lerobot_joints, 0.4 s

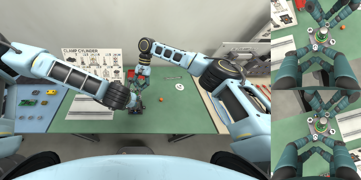R joints 85 15 -87 68 110 -98 -19, 456 -27 190, -43 13 -89, 28 96 0, 7, tips 18 -13 130, 19 11 130, -19 5 128, -19 -5 129. L joints 110 27 -112 136 -115 70 8, 371 27 189, 43 -13 -89, -29 -96 0, 7, tips 18 10 129, 19 -13 130, -19 -6 128, -19 5 128. Torso joints 780. Base. Head 0 54. Camera 128 0 620, 58 0 -81, 0 -100 0
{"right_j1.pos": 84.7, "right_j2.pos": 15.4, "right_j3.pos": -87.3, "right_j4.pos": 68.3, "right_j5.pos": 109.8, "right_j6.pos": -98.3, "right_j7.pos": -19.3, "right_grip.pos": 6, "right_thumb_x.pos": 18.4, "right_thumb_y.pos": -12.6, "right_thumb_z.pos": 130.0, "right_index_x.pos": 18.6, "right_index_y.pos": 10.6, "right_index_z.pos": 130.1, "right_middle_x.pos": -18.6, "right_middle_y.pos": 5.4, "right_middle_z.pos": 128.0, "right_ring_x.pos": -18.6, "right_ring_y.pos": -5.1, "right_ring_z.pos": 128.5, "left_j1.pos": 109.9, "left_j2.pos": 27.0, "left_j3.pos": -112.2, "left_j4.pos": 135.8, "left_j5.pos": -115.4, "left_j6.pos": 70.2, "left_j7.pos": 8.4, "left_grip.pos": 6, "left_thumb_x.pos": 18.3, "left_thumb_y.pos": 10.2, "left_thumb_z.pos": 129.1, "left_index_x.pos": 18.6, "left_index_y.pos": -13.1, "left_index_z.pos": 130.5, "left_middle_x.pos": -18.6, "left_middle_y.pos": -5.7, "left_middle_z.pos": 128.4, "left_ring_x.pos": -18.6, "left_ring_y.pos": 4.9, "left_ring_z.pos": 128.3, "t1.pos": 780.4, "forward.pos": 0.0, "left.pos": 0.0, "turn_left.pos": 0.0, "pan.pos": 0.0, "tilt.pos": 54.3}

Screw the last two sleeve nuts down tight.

{"right_j1.pos": 83.2, "right_j2.pos": 37.7, "right_j3.pos": -86.8, "right_j4.pos": 97.6, "right_j5.pos": 106.7, "right_j6.pos": -73.8, "right_j7.pos": 33.3, "right_grip.pos": 0, "right_thumb_x.pos": 18.4, "right_thumb_y.pos": 3.3, "right_thumb_z.pos": 122.7, "right_index_x.pos": 18.6, "right_index_y.pos": -12.0, "right_index_z.pos": 117.7, "right_middle_x.pos": -18.6, "right_middle_y.pos": -13.0, "right_middle_z.pos": 117.7, "right_ring_x.pos": -18.6, "right_ring_y.pos": 14.0, "right_ring_z.pos": 117.1, "left_j1.pos": 112.6, "left_j2.pos": 44.8, "left_j3.pos": -118.8, "left_j4.pos": 131.4, "left_j5.pos": -95.2, "left_j6.pos": 44.5, "left_j7.pos": -70.2, "left_grip.pos": 0, "left_thumb_x.pos": 18.3, "left_thumb_y.pos": -2.0, "left_thumb_z.pos": 123.1, "left_index_x.pos": 18.6, "left_index_y.pos": 11.8, "left_index_z.pos": 117.5, "left_middle_x.pos": -18.6, "left_middle_y.pos": 11.4, "left_middle_z.pos": 117.8, "left_ring_x.pos": -18.6, "left_ring_y.pos": -12.6, "left_ring_z.pos": 118.0, "t1.pos": 780.0, "forward.pos": 0.1, "left.pos": 0.0, "turn_left.pos": 0.0, "pan.pos": 0.0, "tilt.pos": 54.3}
